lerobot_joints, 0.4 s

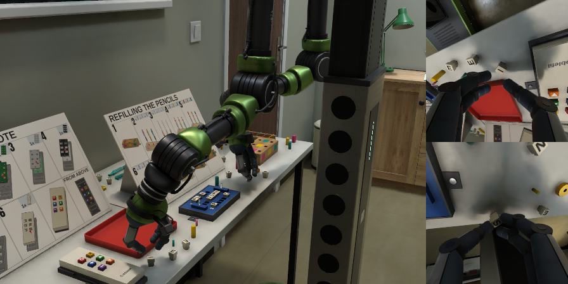R joints -63 -10 94 31 -68 144, 153 81 54, -27 -19 -94, 13 -98 16, 6, tips 0 -14 145, 12 13 147, -12 5 146. L joints 86 -3 87 28 -63 155, 182 575 52, 19 -28 -94, 46 87 -17, 18, tips 0 18 146, 12 -17 147, -12 -17 147. Torso joints 762. Base. Camera -381 1338 604, 44 -84 -31, -88 -47 1
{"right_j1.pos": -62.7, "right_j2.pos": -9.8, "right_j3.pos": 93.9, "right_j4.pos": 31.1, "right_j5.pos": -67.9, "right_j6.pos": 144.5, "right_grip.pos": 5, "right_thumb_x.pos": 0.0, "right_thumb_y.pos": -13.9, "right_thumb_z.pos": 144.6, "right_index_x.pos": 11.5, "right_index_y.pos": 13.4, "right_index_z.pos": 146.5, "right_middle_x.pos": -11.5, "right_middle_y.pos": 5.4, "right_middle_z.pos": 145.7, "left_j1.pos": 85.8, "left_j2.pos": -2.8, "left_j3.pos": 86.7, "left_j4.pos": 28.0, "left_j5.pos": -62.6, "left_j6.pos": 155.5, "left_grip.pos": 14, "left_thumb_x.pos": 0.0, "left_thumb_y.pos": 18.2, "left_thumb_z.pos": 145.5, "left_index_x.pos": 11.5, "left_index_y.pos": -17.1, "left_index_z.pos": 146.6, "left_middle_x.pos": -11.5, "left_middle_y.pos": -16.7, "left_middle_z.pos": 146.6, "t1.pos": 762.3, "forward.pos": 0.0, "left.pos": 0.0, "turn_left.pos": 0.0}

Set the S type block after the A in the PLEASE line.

{"right_j1.pos": -65.0, "right_j2.pos": 5.5, "right_j3.pos": 83.0, "right_j4.pos": 32.5, "right_j5.pos": -85.2, "right_j6.pos": 120.8, "right_grip.pos": 0, "right_thumb_x.pos": 0.0, "right_thumb_y.pos": -11.2, "right_thumb_z.pos": 143.7, "right_index_x.pos": 11.5, "right_index_y.pos": 8.7, "right_index_z.pos": 144.8, "right_middle_x.pos": -11.5, "right_middle_y.pos": 5.8, "right_middle_z.pos": 145.5, "left_j1.pos": 85.8, "left_j2.pos": -2.8, "left_j3.pos": 86.7, "left_j4.pos": 28.0, "left_j5.pos": -62.6, "left_j6.pos": 155.5, "left_grip.pos": 14, "left_thumb_x.pos": 0.0, "left_thumb_y.pos": 18.8, "left_thumb_z.pos": 146.2, "left_index_x.pos": 11.5, "left_index_y.pos": -17.5, "left_index_z.pos": 146.4, "left_middle_x.pos": -11.5, "left_middle_y.pos": -17.0, "left_middle_z.pos": 146.7, "t1.pos": 762.2, "forward.pos": 0.0, "left.pos": -0.1, "turn_left.pos": 0.0}
